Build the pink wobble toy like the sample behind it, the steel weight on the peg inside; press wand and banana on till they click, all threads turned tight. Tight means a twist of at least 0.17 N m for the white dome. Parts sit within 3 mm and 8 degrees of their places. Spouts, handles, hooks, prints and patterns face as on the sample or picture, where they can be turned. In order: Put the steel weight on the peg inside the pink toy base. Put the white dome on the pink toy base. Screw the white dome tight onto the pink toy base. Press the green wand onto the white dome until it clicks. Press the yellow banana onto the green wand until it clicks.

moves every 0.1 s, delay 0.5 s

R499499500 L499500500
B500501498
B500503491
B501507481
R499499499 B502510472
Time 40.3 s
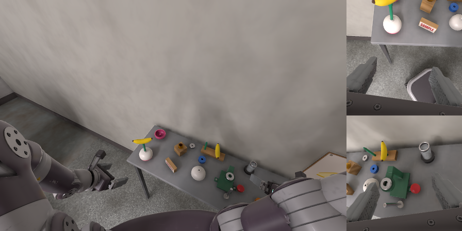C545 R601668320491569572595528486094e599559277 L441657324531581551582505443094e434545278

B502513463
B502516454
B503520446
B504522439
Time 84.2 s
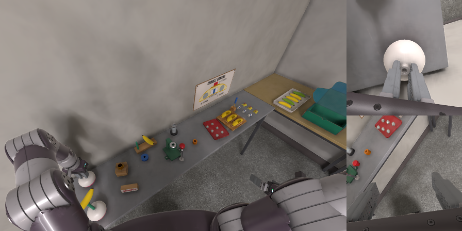C545 R600668320490568572595528486094e597559278 L378701341499600502401499488017e403588310

L500482499
hold
hold
hold
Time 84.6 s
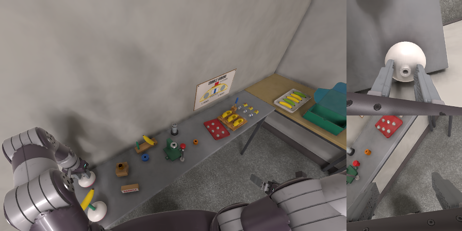C545 R601667320491569572595528486094e599559276 L380700339500600502401500488037e405586308

hold
hold
L500500499500477500496
L500500499500455500500
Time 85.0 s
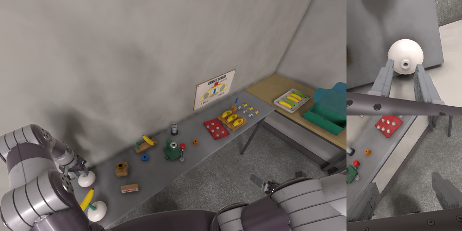C545 R601667320491569572595528486094e599559276 L380694339500600502401500488037e406581307

L500500499499444499500
L500500500500443499500
L500500500500443500500
L501498500500447500500
L508489501502462499500
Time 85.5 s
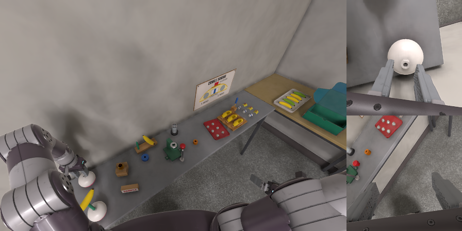C545 R601667320491569572595528486094e599559276 L380694339500600502401500485037e406581307

L516479503505478499500
L524470504507484499500
L528465505508484498500
L530463507509484497500
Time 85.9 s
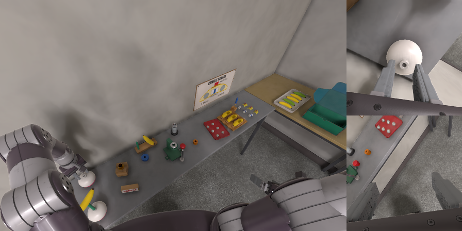C545 R601667320491569572595528486094e599559276 L380694339500600502450501413033e406581307

L531464509509484496500
L532468512509483495500
L533473515508483494500
L534478518508484493500
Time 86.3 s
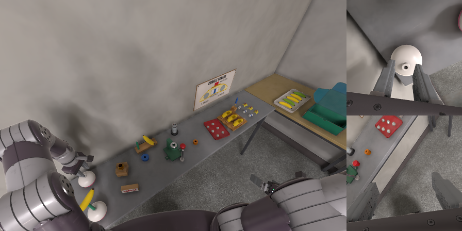C545 R601667320491569572595528486094e599559276 L386687340500600508490508401033e411573304

L534482522508485492500
L535488526508485491500
L537493529508485490500
L537497531508485490500
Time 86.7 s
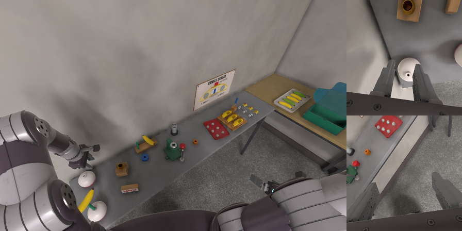C545 R601667320491569572595528486094e599559277 L399672344501598521515521403033e421560299

L536499533507485489500
L534504533507486488500
L532509534507486487500
L527514533506487487500
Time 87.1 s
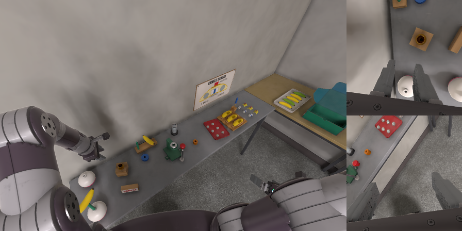C545 R601667320491569572595528486094e599559277 L414665353505594533539528412033e429556297

L523518533506487487500
L519524533506487486500
L516529533505488485500
L513532533504488484500
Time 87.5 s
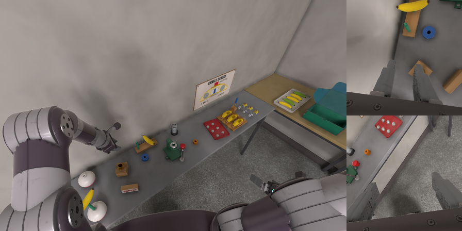C545 R601668320491569572595528486094e599559277 L427664365510590542559529424033e435559301

L512532532504489485500
L509527526504491487500
L506520519503494491500
L503510510502496495500
